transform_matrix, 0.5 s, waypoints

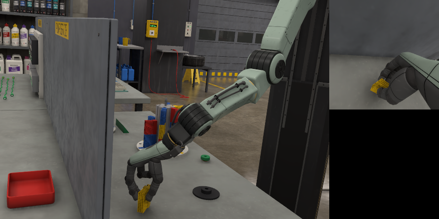R 640 -210 58, 0 0 -100, 23 -97 0, 14, tips 19 39 148, 31 71 150, 9 72 149, -13 49 75. Base. Camera 1351 322 510, -81 -55 -23, -57 82 7
matrix: 0.973 0.232 -0.002 0.640 0.232 -0.973 0.002 -0.210 -0.002 -0.002 -1.000 0.058; gripper: 0.014; thumb: 0.019 0.039 0.148; index: 0.031 0.071 0.150; middle: 0.009 0.072 0.149; ring: -0.013 0.049 0.075
base: 0.000 0.000 0.000

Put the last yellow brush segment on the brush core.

matrix: 0.991 0.132 0.001 0.576 0.132 -0.991 0.002 -0.256 0.002 -0.002 -1.000 0.114; gripper: 0.000; thumb: 0.021 0.057 0.143; index: 0.029 0.062 0.147; middle: 0.008 0.064 0.146; ring: -0.013 0.050 0.070
